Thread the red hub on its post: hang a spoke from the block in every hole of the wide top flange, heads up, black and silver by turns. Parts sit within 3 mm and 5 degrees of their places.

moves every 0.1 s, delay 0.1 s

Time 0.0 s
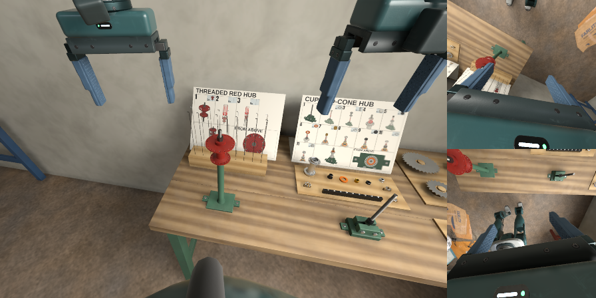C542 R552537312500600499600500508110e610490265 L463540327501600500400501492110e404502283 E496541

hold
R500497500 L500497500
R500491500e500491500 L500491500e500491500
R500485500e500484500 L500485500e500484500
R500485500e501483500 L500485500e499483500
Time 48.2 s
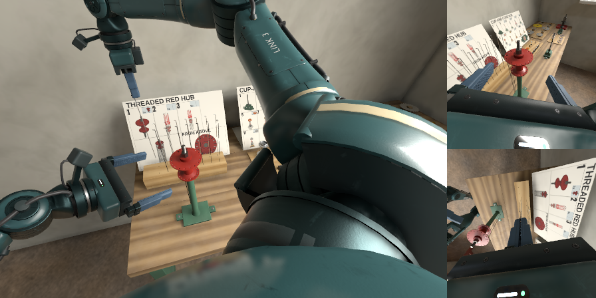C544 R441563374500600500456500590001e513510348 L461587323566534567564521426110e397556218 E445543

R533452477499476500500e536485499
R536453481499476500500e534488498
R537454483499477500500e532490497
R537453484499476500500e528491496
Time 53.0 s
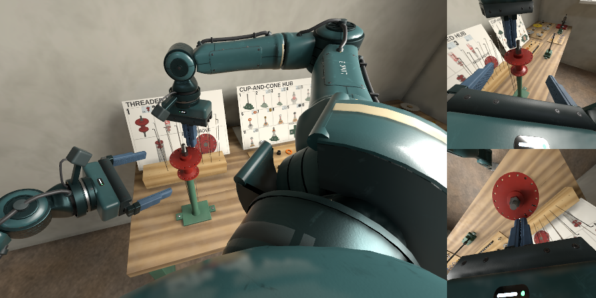C544 R479591349499600496404500527001e555530352 L461586323566534567564521426110e397555218 E445543

hold
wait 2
R500500500500500500521
hold
hold
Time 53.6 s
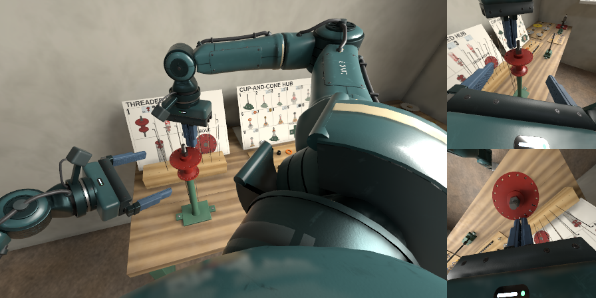C544 R480591349499600496404500527007e555530352 L461586323566534567564521426110e397555218 E445543

hold
hold
hold
R500496500
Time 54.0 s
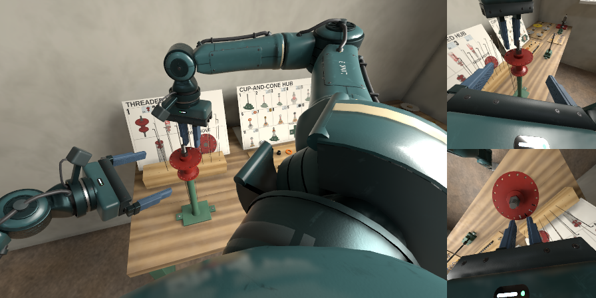C544 R480591349499600496404500527022e555530352 L461586323566534567564521426110e397555218 E445543

R500489500
R496482503
R489479509
R478484518500503500500
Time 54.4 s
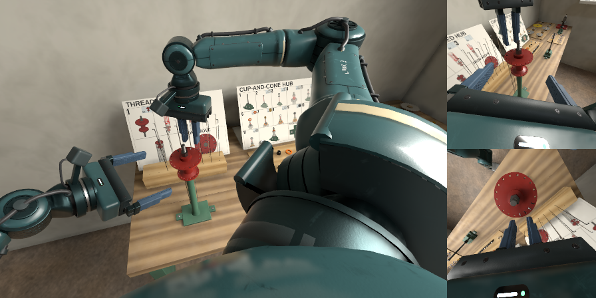C544 R479587350499600496404500527022e554529352 L461586323566534567564521426110e397555218 E445543

R466493527500509500500
R458500534501520500500
R455502538501532500500e451485504
R456505537502539500500
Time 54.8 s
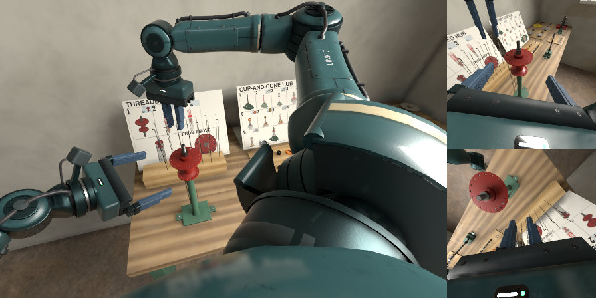C544 R466583361499600497409500541022e541523354 L461586323566534567564521426110e397555218 E445543

R459509534502541500500
R468516527502540500500
R479524517501539499500e471505497
R490526509501530500500
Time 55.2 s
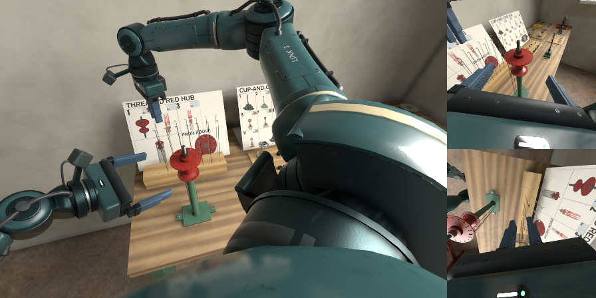C544 R449587375499600499446500584022e521522354 L461587323566534567564521426110e397556218 E445543

R497520503501517500500
R500512501
R500505500500502500500
R500501500
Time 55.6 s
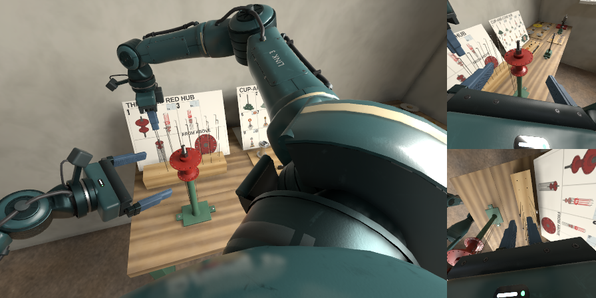C544 R446596377500600500473500596022e516524353 L461587323566534567564521426110e397556218 E445543

hold
hold
hold
R500504500
R500508500
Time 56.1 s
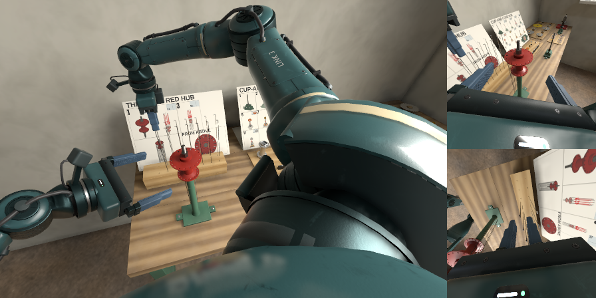C544 R446596377500600500473500596022e516524354 L461587323566534567564521426110e397556218 E445543

R500508500
R500506500
hold
hold
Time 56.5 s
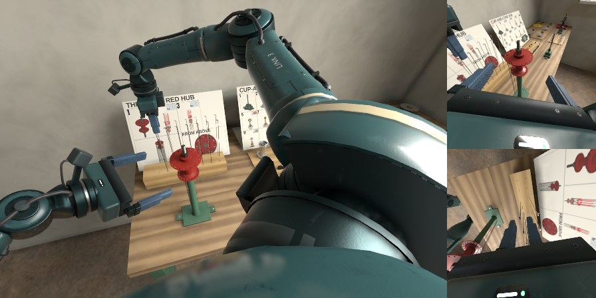C544 R447599377500600500473500596022e515526354 L461587323566534567564521426110e397556218 E445543

R500500500
hold
R500500500500500500478
hold
hold
